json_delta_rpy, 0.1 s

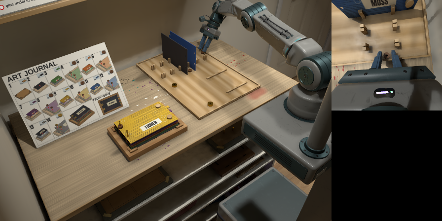R 755 -76 38, 1 50 -87, 100 -3 -1, 27. Base. Camera -355 860 863, 64 -39 -66, -56 -83 -5

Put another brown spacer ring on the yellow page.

{"arm": {"position": {"x": -0.1, "y": 0.0, "z": -2.8}}}
